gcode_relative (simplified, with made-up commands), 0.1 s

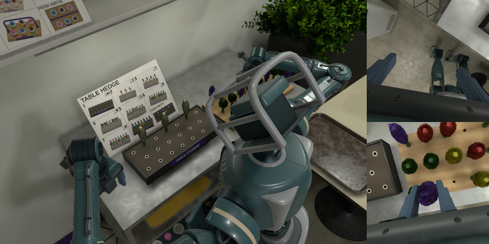R 303 -481 1044, 32 -12 -94, -33 -94 1, 30. L 361 298 1183, 1 0 -100, 0 -100 0, 110. Base. Camera -81 519 1897, 41 -57 -71, -84 -53 -6

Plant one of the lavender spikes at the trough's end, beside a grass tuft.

T1 G91 G1 X12.1 Y19.0 Z7.1 A0.0 B0.0 C0.0 S0.0
